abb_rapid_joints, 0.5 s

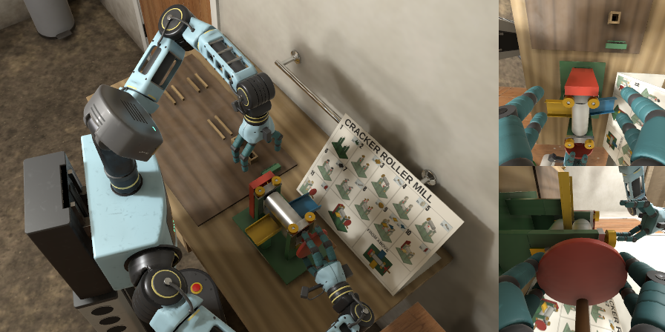R joints 66 56 -92 81 -3 73 64, 456 -122 961, -16 99 0, 0 0 100, 82, tips 19 -49 131, 19 49 132, -19 51 132, -19 -51 131. L joints 127 40 -100 115 -59 88 95, 375 99 1095, 1 -5 -100, 93 38 -1, 91, tips 19 54 131, 19 -53 131, -19 -53 131, -19 53 131. Torso joints 675. Base. Camera 157 -621 2119, 15 55 -82, 96 -27 -1
T_ROB_R: MoveAbsJ [65.8,55.5,-92.3,81.1,-2.6,72.7,64.4], vmax, fine, tool0;
T_ROB_R: g_MoveTo 81.9;
T_ROB_R: Set_thumb [19.4,-48.8,131.1];
T_ROB_R: Set_index [18.6,49.4,131.6];
T_ROB_R: Set_middle [-18.6,51.3,131.6];
T_ROB_R: Set_ring [-18.6,-51.2,131.3];
T_ROB_L: MoveAbsJ [126.6,40.4,-100.3,115.0,-58.8,88.3,94.6], vmax, fine, tool0;
T_ROB_L: g_MoveTo 90.9;
T_ROB_L: Set_thumb [18.5,54.0,131.0];
T_ROB_L: Set_index [18.6,-53.1,131.4];
T_ROB_L: Set_middle [-18.6,-53.3,131.1];
T_ROB_L: Set_ring [-18.6,53.2,131.2];
Set_torso [675.1];
Set_base [0.0,0.0,0.0];

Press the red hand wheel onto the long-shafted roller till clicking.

T_ROB_R: MoveAbsJ [65.6,55.6,-92.2,82.7,-2.7,71.2,64.4], vmax, fine, tool0;
T_ROB_R: g_MoveTo 67.0;
T_ROB_R: Set_thumb [18.4,-23.8,130.1];
T_ROB_R: Set_index [18.6,9.8,127.1];
T_ROB_R: Set_middle [-18.6,9.8,127.0];
T_ROB_R: Set_ring [-18.6,-8.2,126.3];
T_ROB_L: MoveAbsJ [126.7,40.7,-100.3,115.3,-58.8,88.2,94.7], vmax, fine, tool0;
T_ROB_L: Set_thumb [18.5,53.8,131.0];
T_ROB_L: Set_index [18.6,-53.2,131.4];
T_ROB_L: Set_middle [-18.6,-53.2,131.0];
T_ROB_L: Set_ring [-18.6,53.6,131.2];
Set_base [0.0,-0.1,0.0];
